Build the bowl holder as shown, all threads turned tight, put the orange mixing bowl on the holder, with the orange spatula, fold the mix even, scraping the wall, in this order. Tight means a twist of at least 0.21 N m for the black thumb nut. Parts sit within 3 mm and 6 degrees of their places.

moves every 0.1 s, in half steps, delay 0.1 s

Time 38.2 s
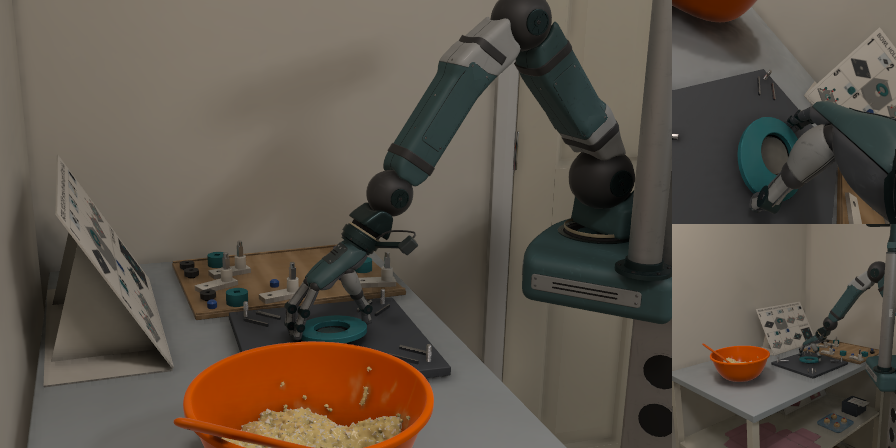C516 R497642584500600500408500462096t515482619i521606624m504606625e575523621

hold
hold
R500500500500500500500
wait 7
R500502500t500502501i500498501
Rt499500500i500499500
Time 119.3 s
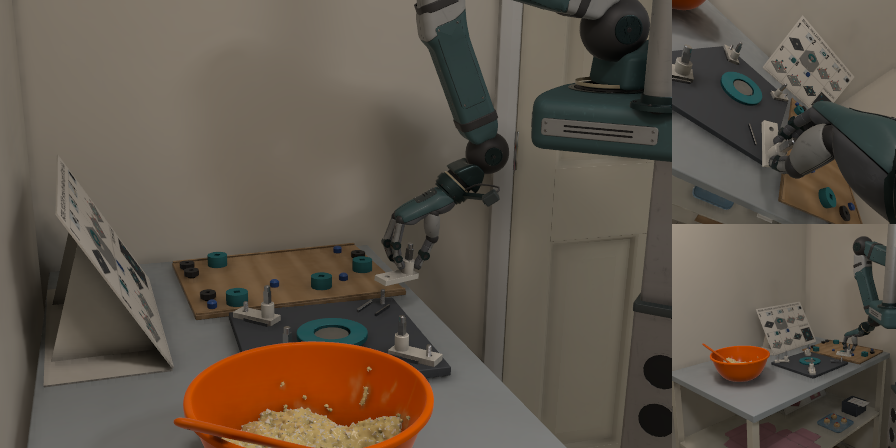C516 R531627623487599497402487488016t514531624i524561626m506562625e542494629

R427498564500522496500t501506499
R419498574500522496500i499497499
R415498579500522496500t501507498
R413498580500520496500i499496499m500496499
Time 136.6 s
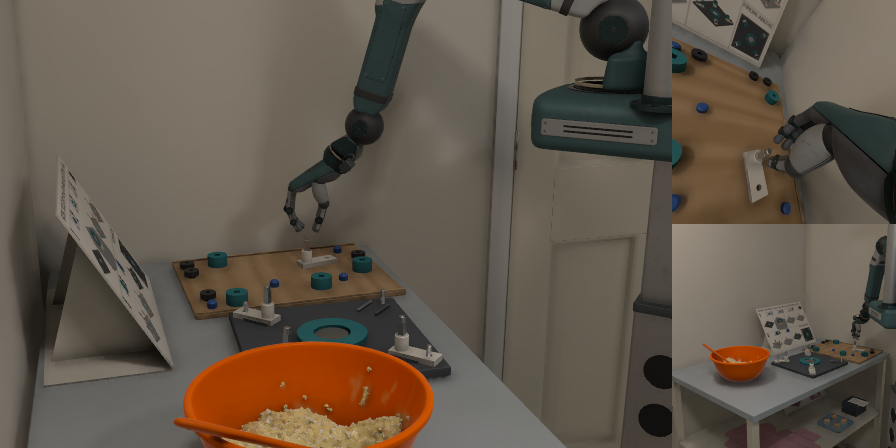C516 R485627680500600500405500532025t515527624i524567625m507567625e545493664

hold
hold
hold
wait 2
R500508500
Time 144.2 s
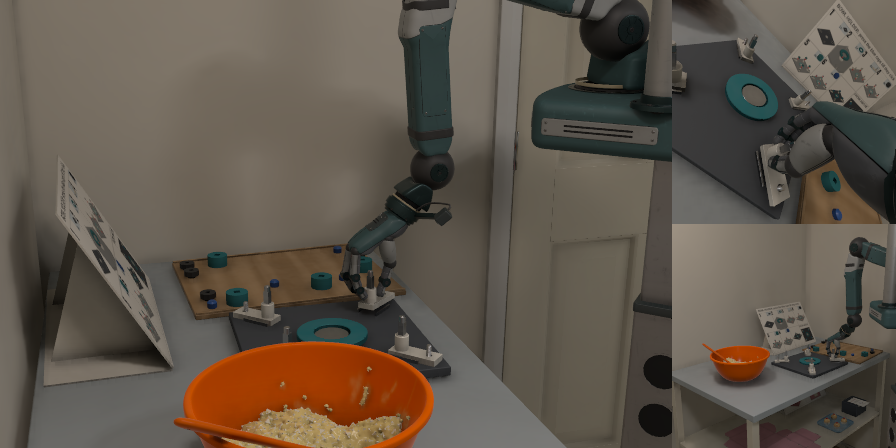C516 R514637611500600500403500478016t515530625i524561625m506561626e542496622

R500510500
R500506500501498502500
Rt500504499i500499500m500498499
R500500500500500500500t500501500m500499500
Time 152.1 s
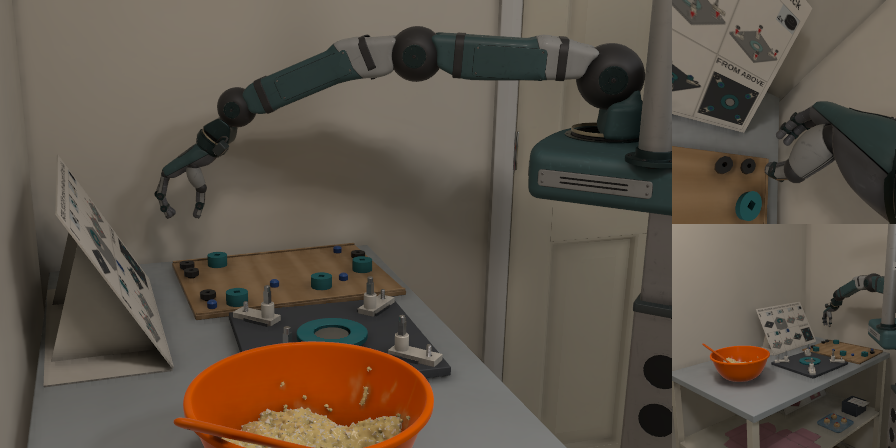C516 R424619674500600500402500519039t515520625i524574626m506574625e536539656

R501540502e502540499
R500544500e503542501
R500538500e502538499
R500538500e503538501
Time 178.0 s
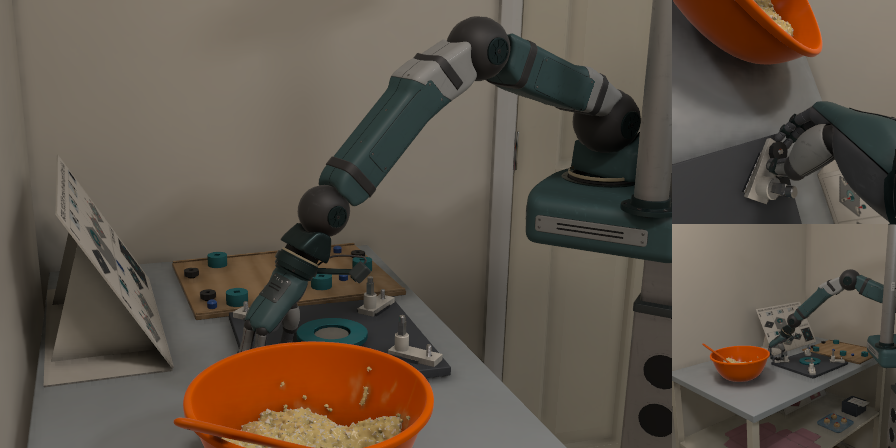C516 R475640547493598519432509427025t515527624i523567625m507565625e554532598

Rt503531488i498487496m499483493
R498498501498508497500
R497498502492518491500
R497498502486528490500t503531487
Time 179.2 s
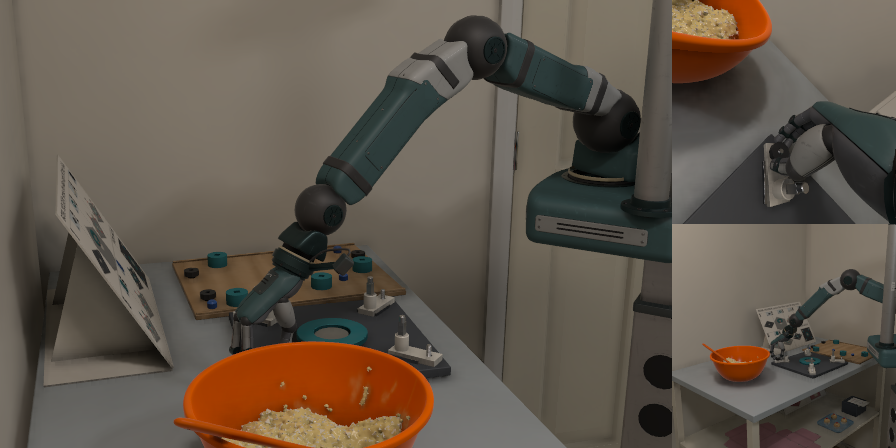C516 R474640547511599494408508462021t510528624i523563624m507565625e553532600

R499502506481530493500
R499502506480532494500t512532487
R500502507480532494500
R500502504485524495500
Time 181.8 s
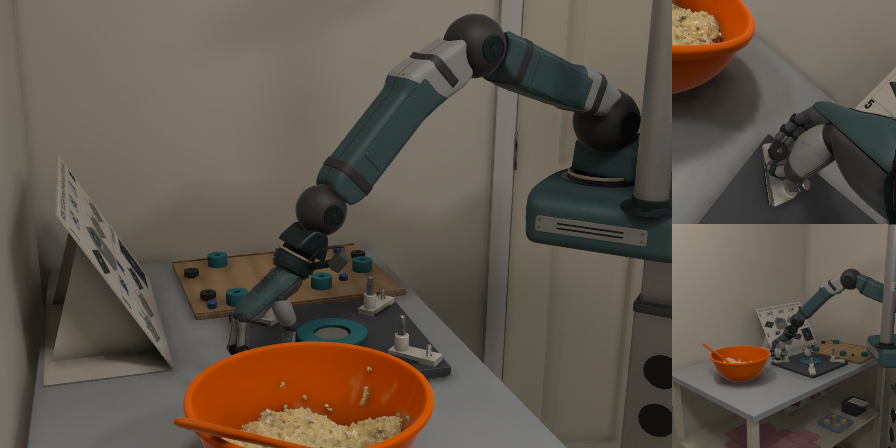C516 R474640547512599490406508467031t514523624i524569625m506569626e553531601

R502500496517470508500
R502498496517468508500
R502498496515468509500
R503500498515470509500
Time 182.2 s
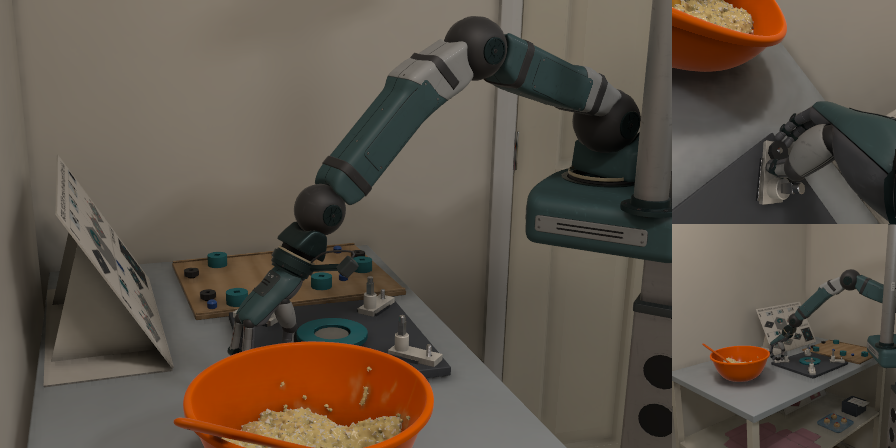C516 R474640547506600505415508447030t515524625i524569625m506569626e553532599

R505500497514470510500
R504500495515468512500m501500499
R504500495513476509500
R504500495507488503500
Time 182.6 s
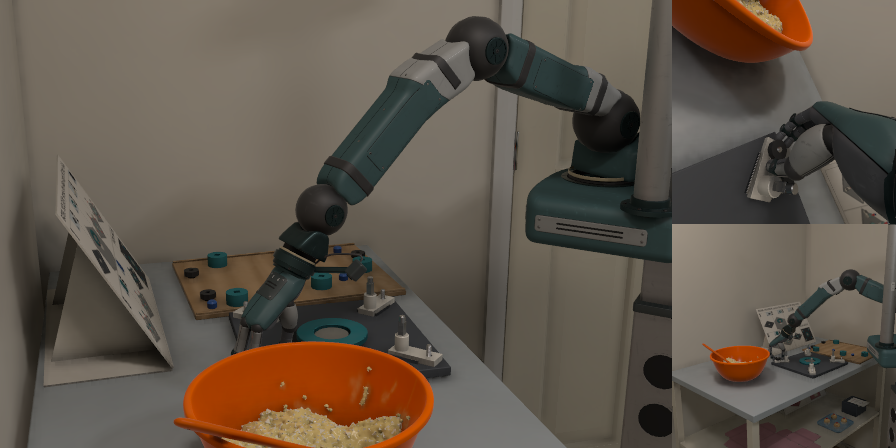C516 R474640547496599516428508431030t515524625i524569625m506570626e554532599

hold
hold
Rt500506500i500497501m500496501
hold
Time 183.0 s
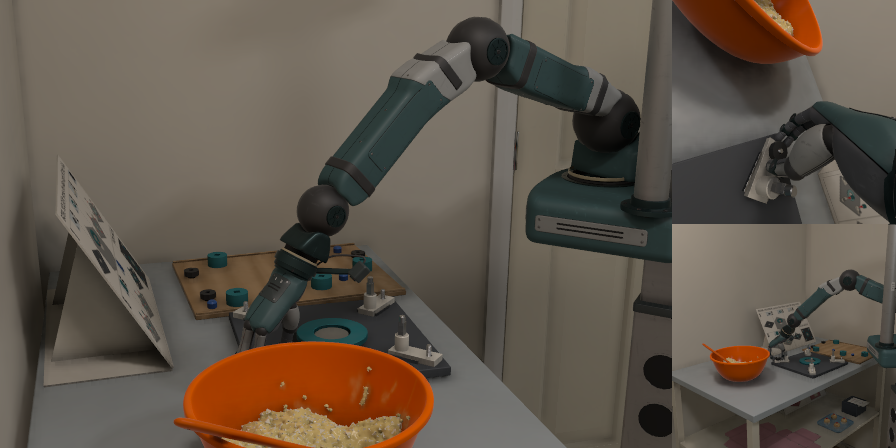C516 R474640547494598519432510427030t515524625i524569625m507569625e554532598

Rt500506499i500496500m500496500
Rt500501499i500496500m500494500
Rt501508498i499495499m499496499
Rt502521493i499490497m499491496
Rt503534488i498485495m499487494
Rt504536485i498484494m499486493
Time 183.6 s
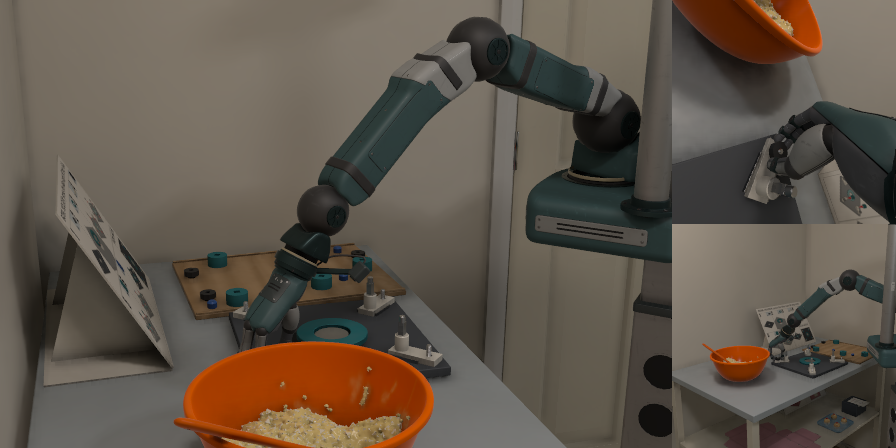C516 R475640547494598519432510427022t515527624i524565625m506564625e554532598

R498498501496506498500t504535486
R497498502491518494500m499485493
R497498502486528490500
R495498503485532488500t506534486
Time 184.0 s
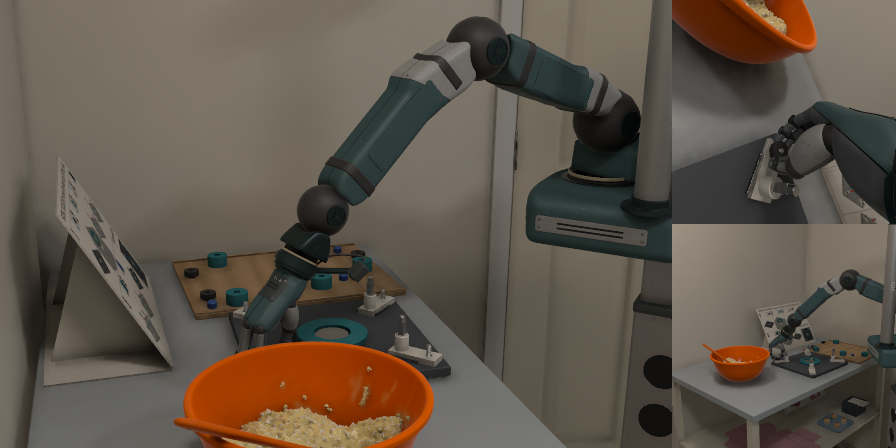C516 R475640547498599515427509433020t513529624i524563625m505564625e554532598

R495498503485532488500
R496498505484532489500
R494498506485532491500t511534485
R494500506483532492500
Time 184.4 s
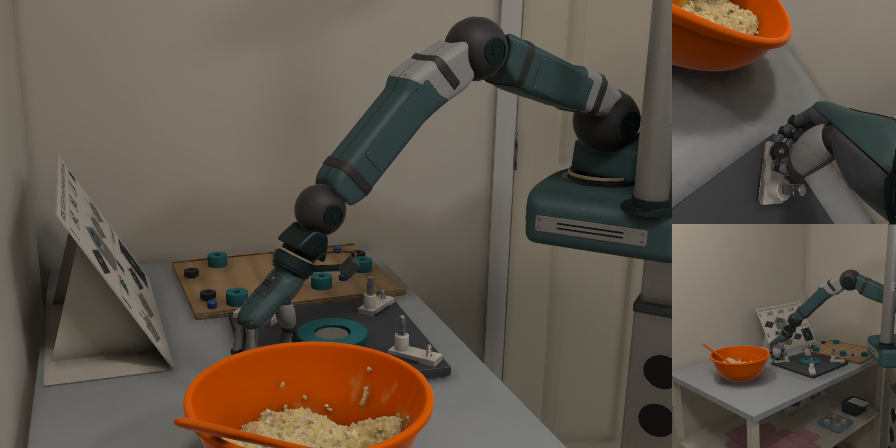C516 R475640547508600503414508450020t508529624i525562625m505565625e553532599

R495500508483532492500
R497500507483532492500t515534486
R497500507481532493500
R497502507481532493500
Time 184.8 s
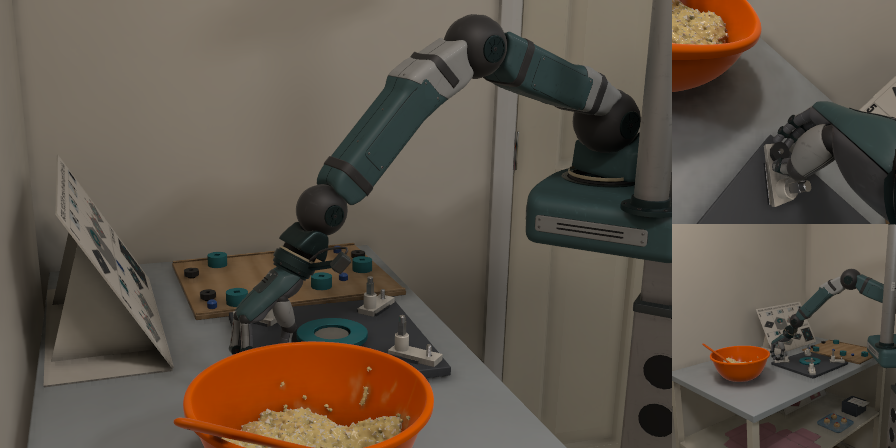C516 R475640547512599489405508469020t507529624i525562625m506565625e553531600

R497502507480532494500t517535485
R499502506480532494500
R499502503483524496500t518535485i496487495
R499502503492512498500
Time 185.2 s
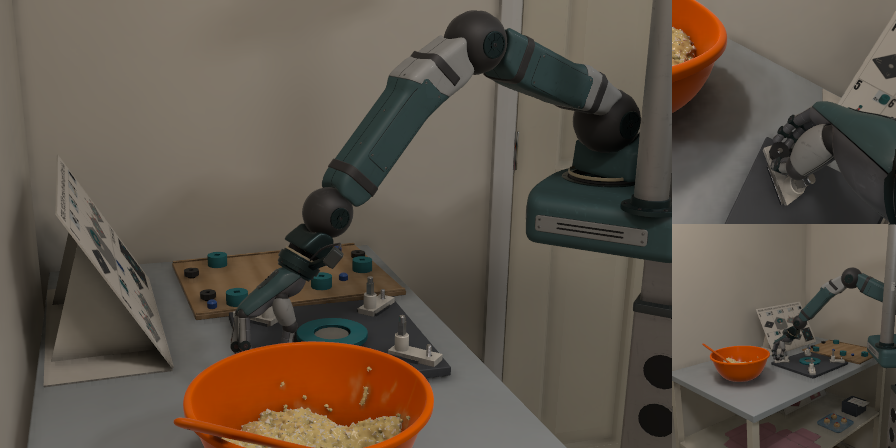C516 R474640547512595472401509489020t511529624i525562625m505565624e553530601

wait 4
Rt508519495i499493498m500491497
Rt499500500i500499500m500499500
Rt500498500i500502500m500502500
Rt500496500i500504500m500504500
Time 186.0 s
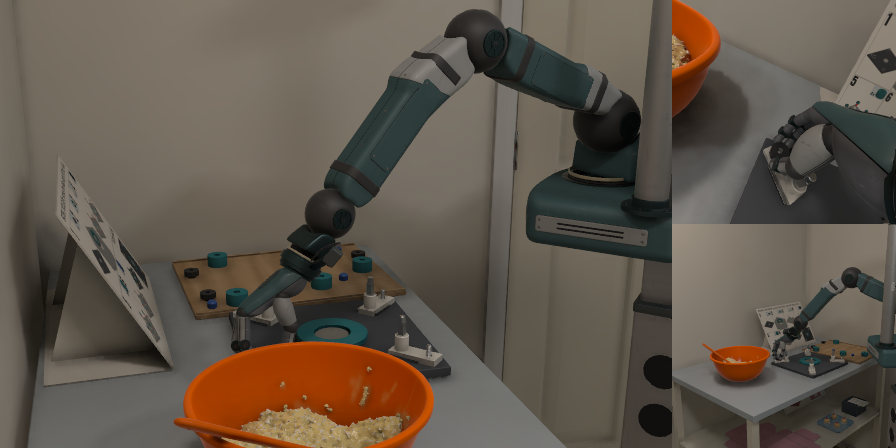C516 R474640547511595470401508491021t512528624i524563625m505565624e554529602

R501502502499502498500t501497500i500505500m500505500
hold
Rt501497500m500499500
Rt502499500m501498500
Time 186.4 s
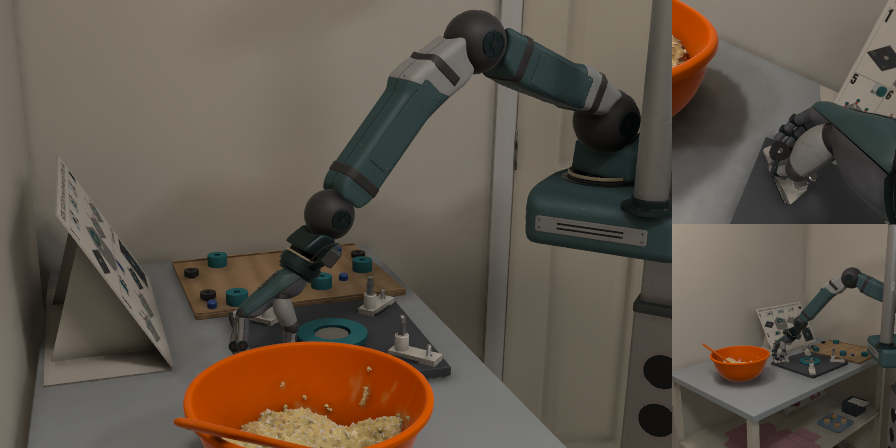C516 R474640547511595470401509492030t511524624i524568625m505571625e553530602

R499498498506494501500t503500500m501499501
R499498498512482504500i499501500
R499500498518474506500
R501500497519470504500
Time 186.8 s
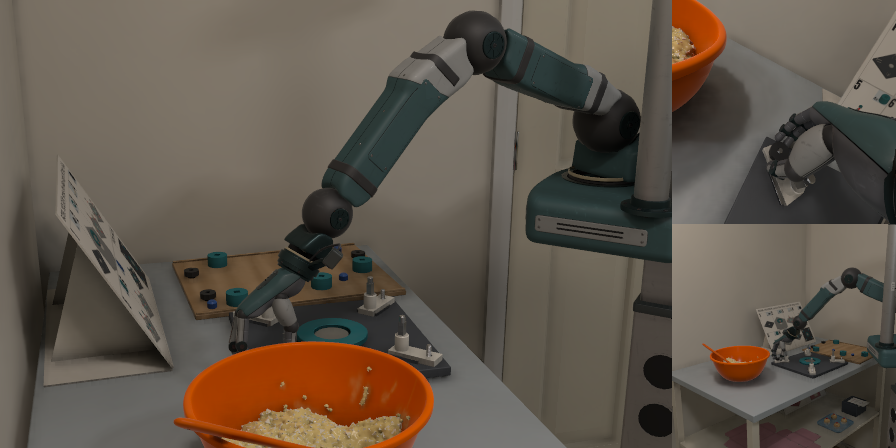C516 R474640547512596476402508484031t514523624i524569625m506569625e553530601

R501498497519470504500
R501498497519470504500
R501500497519470507500t501501500
R501500497517468508500
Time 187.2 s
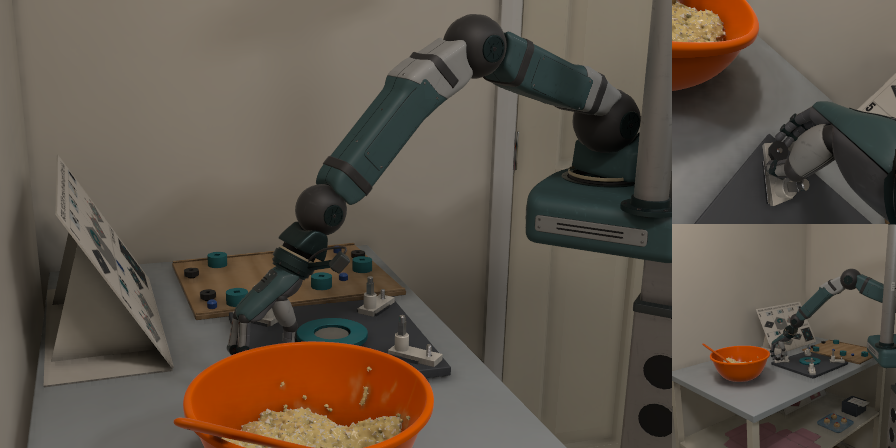C516 R474640547511599494408508462031t515523624i523569625m506570626e553532600

R502500496517470508500
R502498496515470509500
R502498496515470509500
R503500498516468511500
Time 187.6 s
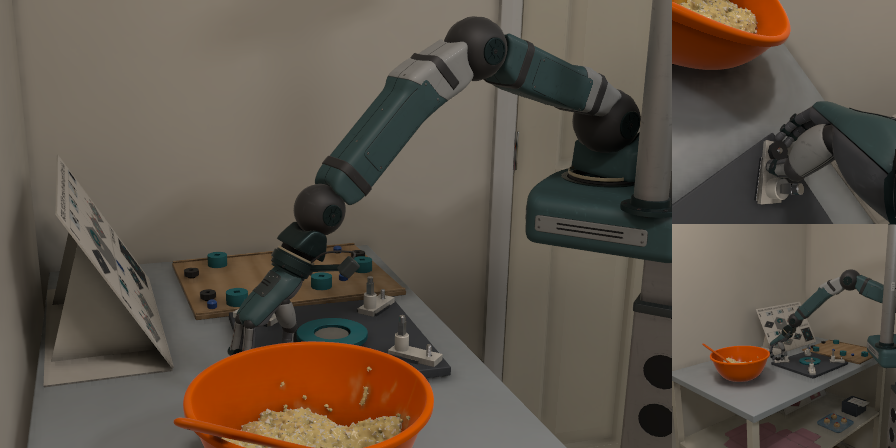C516 R474640547505600506417508445030t515524624i523569625m506570626e553532600

R505500497516468511500
R504500495514470510500
R504500495511476507500m501500499
hold
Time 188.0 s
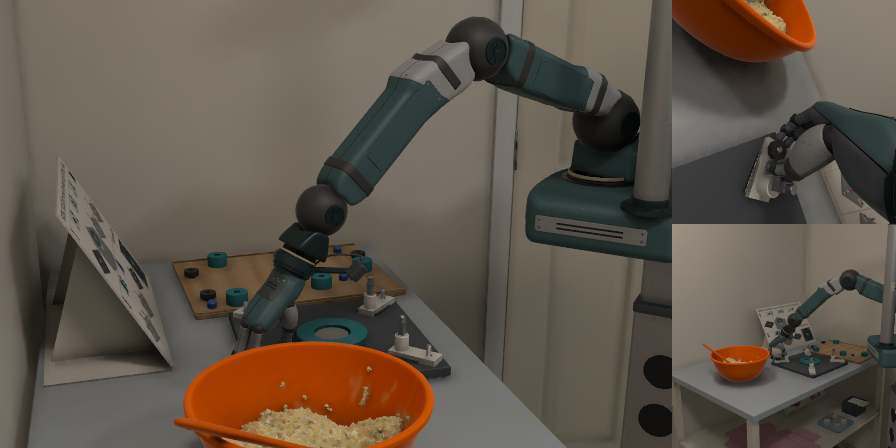C516 R474640547495598517430509429030t515524624i523569625m506570626e554532599

R504498495501496502500m501500499
R504498495
Rt500505500i500496500m500496500
hold
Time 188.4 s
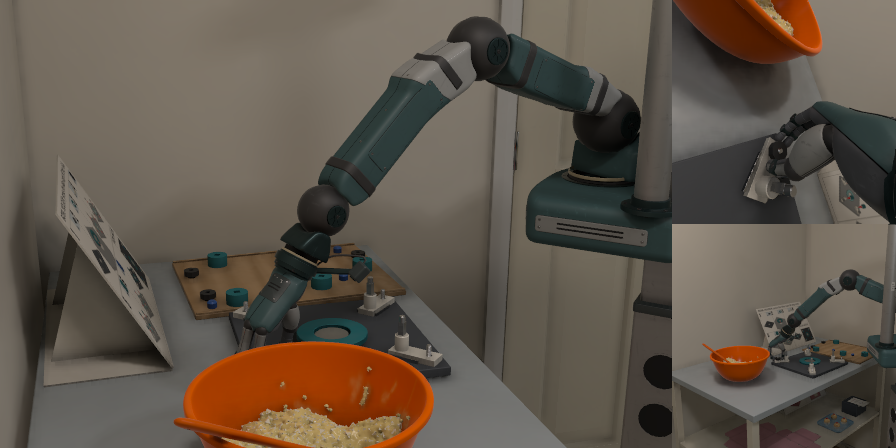C516 R474640547493598519432509427030t515524624i523569625m507570625e554532598

Rt500505500m500496501
Rt500500499i500501500m500496500
Rm500495500
Rt501513497i500495499m500495498
Rt502526492i499488497m499491496
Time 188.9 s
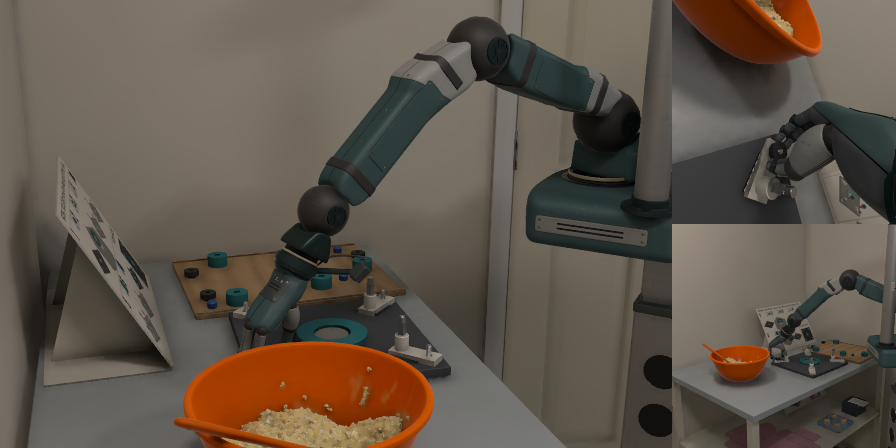C516 R474640547493598519432509427026t515525624i523567625m507565626e554532598

Rt502524493i499490497m499492496
R500500500496508498500t502523493m499491496
R498500501490518492500t502524492i498490497m500490496
R497498502488528489500t503526491i498489497m500490495
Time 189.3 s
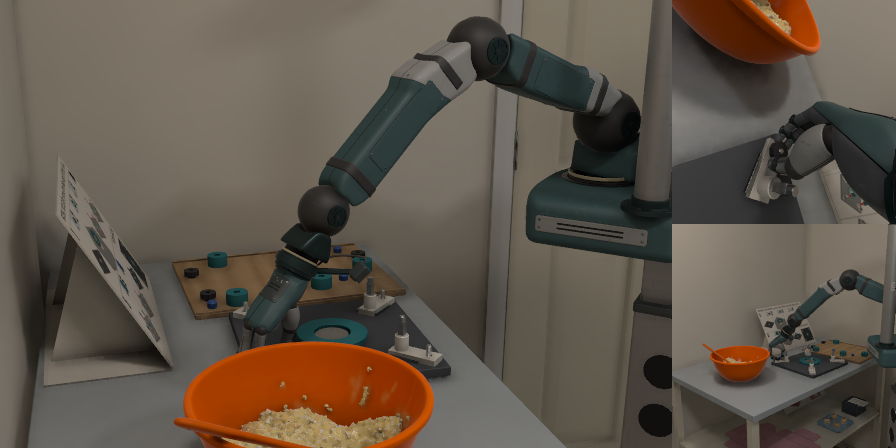C516 R475640547495598517430509429021t514528624i524565625m506564625e554532598

R495498503485530488500t505529489i498488496m500488494
R496498505484532489500t506532487i498486496m499486494
R496498505485532491500t508533486
R496498505485532491500
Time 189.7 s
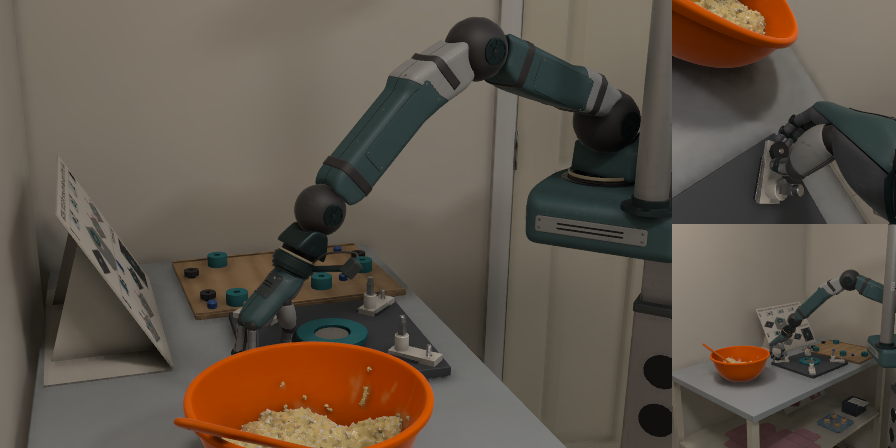C516 R475640547506600506417508446021t511529624i524564625m506565624e554532599

R496500505485532491500t511533487
R496500505483532492500
R497500507481532493500
R497500507481532493500t515533487i497487495m500485494
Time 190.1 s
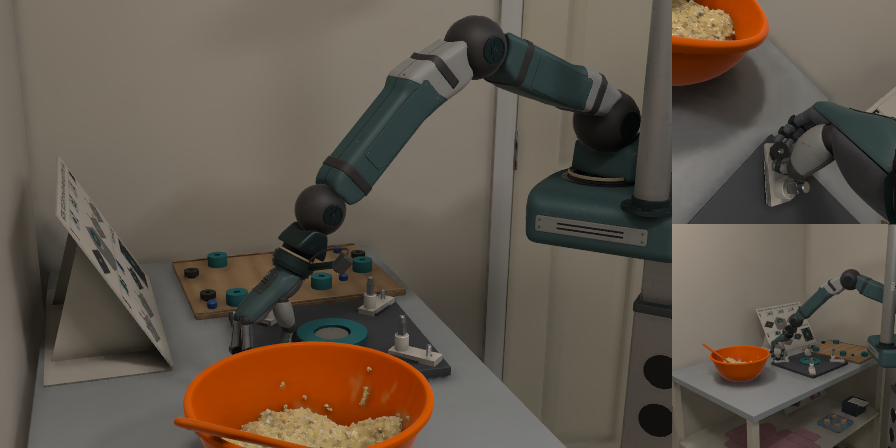C516 R474640547512599492407508464020t508529624i524563625m506565624e553532600

R499502506481532493500
R499502506480532494500t518533486
R499502506481530496500
R499502506483524496500
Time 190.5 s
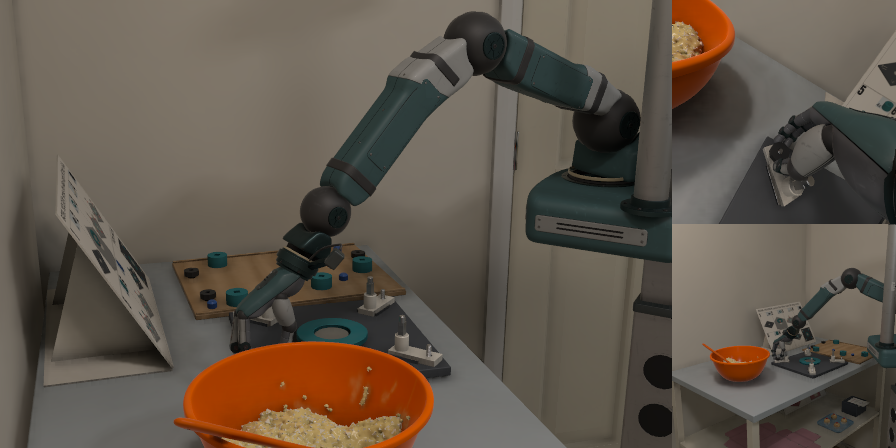C516 R474640547512596474401509486020t506530623i523563625m507566625e553530601

Rt521533486m498483493
hold
R500502500499502498500
Rt522533486i497486495m499485494
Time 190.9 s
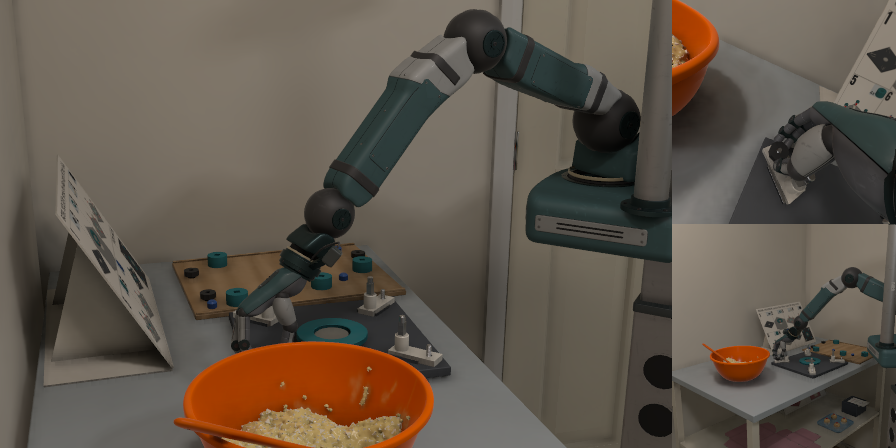C516 R474640547511595470401509491019t506530623i524564625m506565624e553529602

hold
Rt523533486i497485494
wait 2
Rt513517495i499492497m500492497
Rt499500500i500499500m500499500
Rt500498500i500502500m500502500
Rt501496500i499505500m500504500
R500502500t502497500m500504500
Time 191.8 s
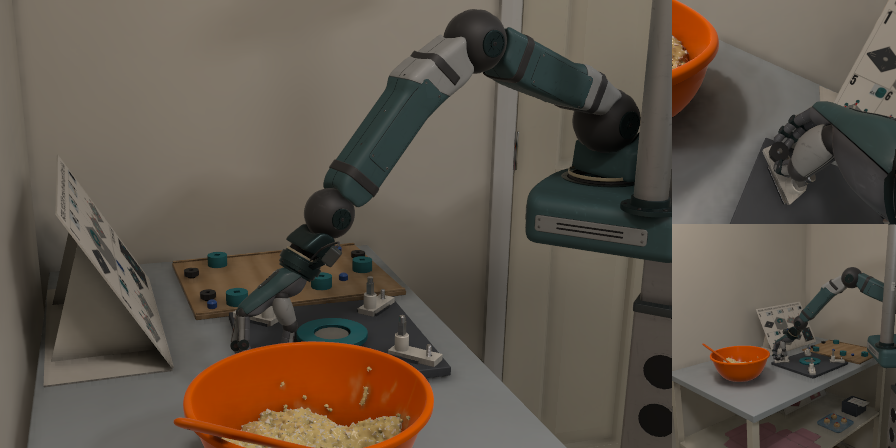C516 R474640547511595470401509491022t504528623i524565625m505566624e554529602

Rt502498500
Ri500501500
Ri500499500m500498500
R501494502t503498500i501500500m500498500
R500484500t505498501m501499500
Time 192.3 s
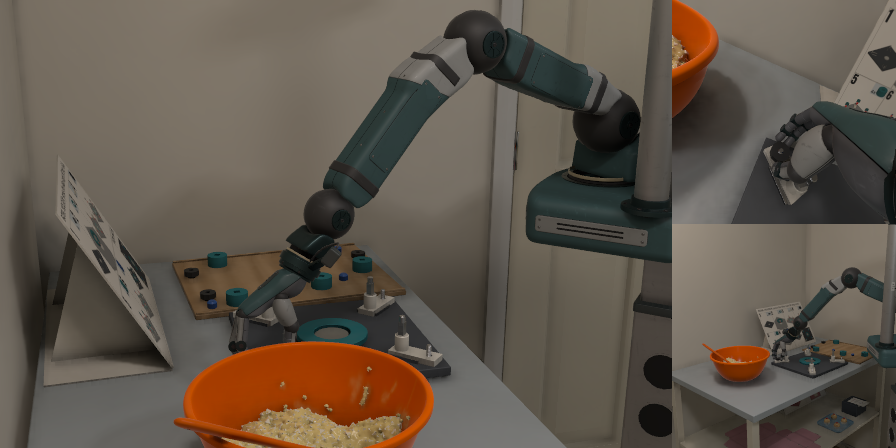C516 R474640547511595470401509492029t507525623i523569625m505570624e553530601

R500466500t506499501
R501446502m501501501
R495440515503500501500t504500501i500501501m500502501
R486450537507498503500
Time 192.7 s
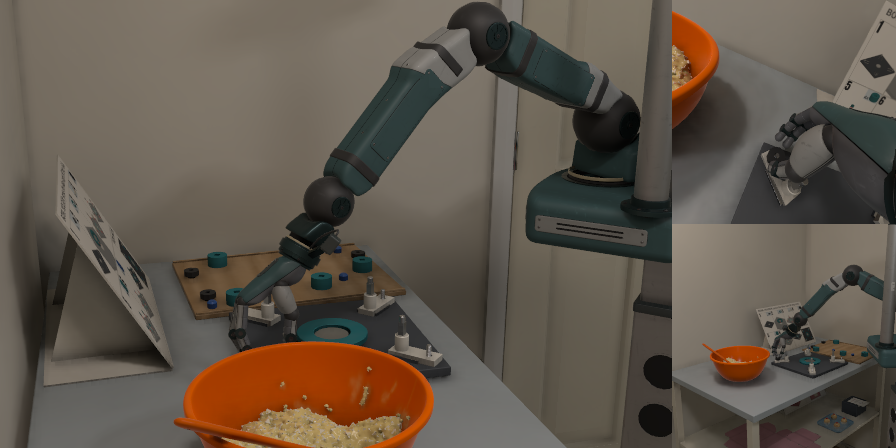C516 R474634547511595470401509492030t512524624i524569625m506569625e555525603

R475470563509496504500t502499500i500501500m500501500
R468488584513496506500
R462498597515494505500i500501500m500501500
R459498601515494505500t500499500
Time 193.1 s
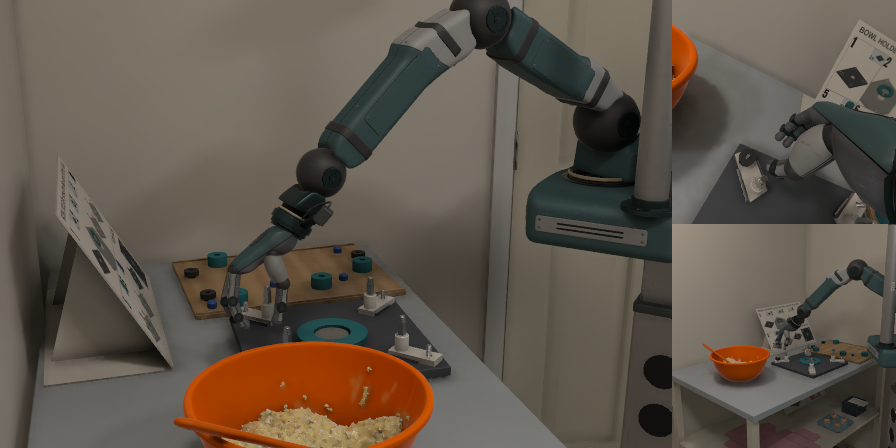C516 R470627559509597476401507490032t515523624i524570625m506570625e556520609

R459498601515494505500t500499500i500502500m500501500
R460500603517494504500m500501500
R460500603517494504500t500499500m500501500
R460500603517494504500t500499500m500501500
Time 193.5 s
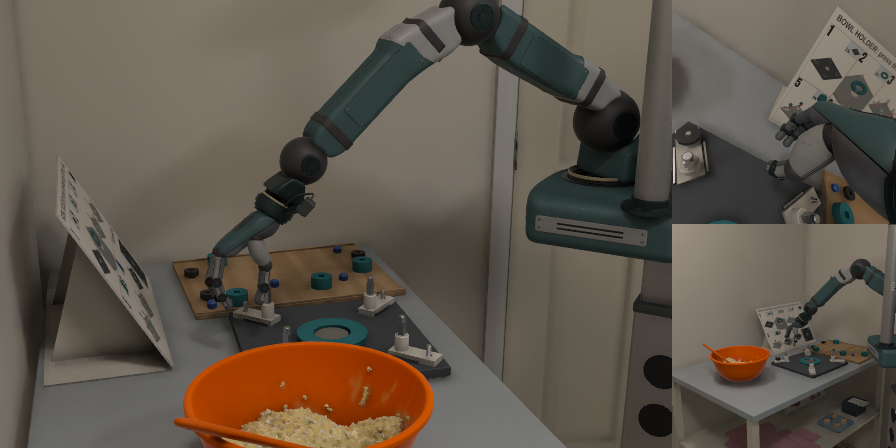C516 R461627580507599487401505487034t515522624i524572625m506571625e552520617

R460500603517494504500t500498500i500501500m500501500
R460500603517494504500
R460500603515494502500i500501500m500502500
R459500604517494501500m500501500
